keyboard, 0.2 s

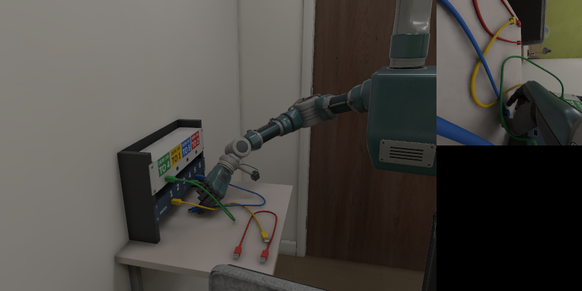R -73 488 931, -70 72 -2, 2 0 -100, 13, tips 15 27 124, 15 66 125, 6 44 74, -10 40 66, -21 39 60. Base. Camera 503, -1 30 95, 100 4 0

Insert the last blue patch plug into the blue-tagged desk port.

> a3 w1 q1
